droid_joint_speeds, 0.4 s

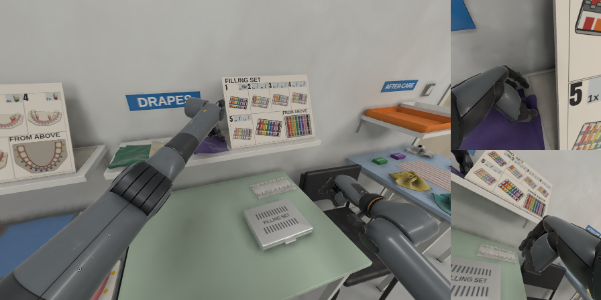R joints -12 49 6 128 31 -37 32, 566 -343 1041, 56 20 -80, 82 -3 57, 0, tips 24 43 81, 23 47 124, 6 44 75, -13 40 67. L joints 87 8 -22 24 34 -61 57, 840 28 1124, 12 -51 -85, -93 -36 9, 34, tips 17 -13 123, 27 -83 125, 6 -44 75, -13 -40 67. Torso joints 672. Base. Head 0 30. Camera 139 0 1453, 87 0 -50, 0 -100 0

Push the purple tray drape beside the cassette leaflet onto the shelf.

[-0.01, 0.00, 0.01, 0.01, 0.00, 0.00, 0.00, 1.00, 0.000, 0.000, 0.000, 0.000, 0.000, 0.000, 0.000, 0.000, 0.000, 0.000, 0.000, 0.000, -0.07, 0.03, 0.04, 0.16, -0.08, -0.05, 0.04, 0.63, 0.000, 0.005, 0.000, 0.000, 0.003, -0.003, 0.000, 0.000, 0.000, 0.000, 0.000, 0.000, 0.000, 0.000, 0.000, 0.000, 0.00, 0.00]
